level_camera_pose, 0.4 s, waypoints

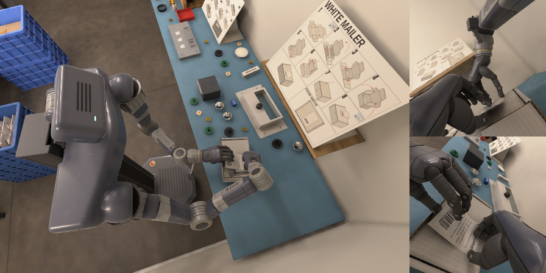R 180 929 232, 0 100 -3, 2 3 100, 30, tips 15 24 125, 21 69 126, 4 70 125, -12 71 121, -28 73 109. L 100 913 249, 82 57 1, -57 82 -1, 25, tips 15 -24 124, 21 -64 125, 4 -64 125, -13 -65 121, -28 -67 109. Base. Camera 1824, -2 93 38, 100 2 0
R545732308500600497502503600030t500500500i500500500m500500500r500500500l500500500 L525728312582557501443582499025t500500500i500500500m500500500r500500500l500500500 B500500500

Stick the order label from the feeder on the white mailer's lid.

R545735307500600495502505600034t500499499i501504501m499504502 L524728312582558501443582500022t500497500m500501500l500501500
